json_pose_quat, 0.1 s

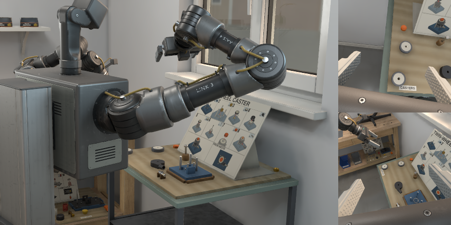R 386 -102 467, 47 76 -44, 87 -48 10, 110. L 532 366 241, 62 -24 -74, -36 -93 0, 110. Base. Camera -767 -1285 631, 68 71 -21, 73 -69 2
{"right": {"position": [0.386, -0.102, 0.467], "rotation": [0.230, -0.718, -0.454, -0.475], "gripper": 0.110}, "left": {"position": [0.532, 0.366, 0.241], "rotation": [0.066, 0.917, -0.173, 0.353], "gripper": 0.110}, "base": [0.000, 0.000, 0.000]}

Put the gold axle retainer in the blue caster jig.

{"right": {"position": [0.398, -0.108, 0.463], "rotation": [0.227, -0.723, -0.452, -0.471], "gripper": 0.070}, "left": {"position": [0.531, 0.366, 0.242]}}
